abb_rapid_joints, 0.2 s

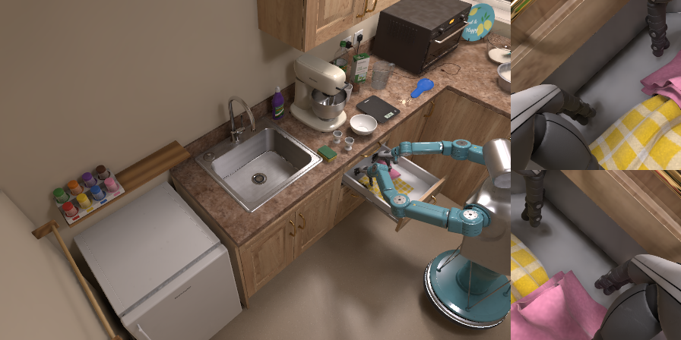R joints 96 2 -84 44 53 -53 47, 761 -22 653, -3 6 -100, 100 9 -3, 96, tips 15 -12 123, 21 103 125, 4 106 125. L joints 94 21 -82 59 54 -52 44, 760 135 651, -3 -7 -100, -100 8 2, 96, tips 15 12 123, 21 -106 124, 4 -106 125. Torso joints 83. Base. Camera 4 1466 2399, 54 -38 -75, -63 -78 -6
T_ROB_R: MoveAbsJ [95.6,2.0,-84.5,43.8,52.7,-52.7,47.5], vmax, fine, tool0;
T_ROB_R: g_MoveTo 96.0;
T_ROB_R: Set_thumb [14.6,-11.7,123.2];
T_ROB_R: Set_index [21.3,103.2,125.1];
T_ROB_R: Set_middle [3.9,106.0,125.4];
T_ROB_L: MoveAbsJ [93.6,20.8,-82.2,59.4,54.2,-51.9,43.9], vmax, fine, tool0;
T_ROB_L: g_MoveTo 96.0;
T_ROB_L: Set_thumb [15.1,12.1,122.7];
T_ROB_L: Set_index [21.4,-106.2,124.1];
T_ROB_L: Set_middle [3.8,-105.9,125.4];
Set_torso [82.8];
Set_base [0.0,0.0,0.0];

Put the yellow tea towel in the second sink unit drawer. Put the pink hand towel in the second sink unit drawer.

T_ROB_R: MoveAbsJ [96.3,4.6,-84.1,49.7,53.1,-56.0,48.9], vmax, fine, tool0;
T_ROB_R: Set_thumb [14.7,-11.9,123.1];
T_ROB_R: Set_index [21.4,105.5,124.2];
T_ROB_R: Set_middle [3.9,106.3,125.3];
T_ROB_L: MoveAbsJ [94.4,22.7,-81.9,63.7,54.7,-55.2,45.3], vmax, fine, tool0;
T_ROB_L: Set_thumb [15.1,12.7,123.5];
T_ROB_L: Set_index [21.4,-106.1,124.2];
T_ROB_L: Set_middle [3.9,-105.5,125.4];
Set_base [0.1,0.2,0.0];
